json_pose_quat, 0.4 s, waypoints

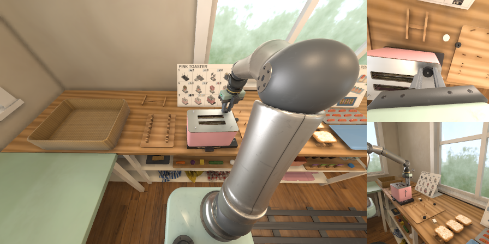R 487 -86 1012, 0 0 -100, 23 -97 0, 25. Base. Camera 9 150 1481, 64 0 -77, 0 -100 0
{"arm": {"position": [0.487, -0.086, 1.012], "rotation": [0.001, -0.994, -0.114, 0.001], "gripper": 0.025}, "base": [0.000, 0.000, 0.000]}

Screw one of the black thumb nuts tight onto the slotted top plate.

{"arm": {"rotation": [-0.003, -0.945, 0.328, 0.000], "gripper": 0.016}, "base": [0.000, -0.001, 0.000]}
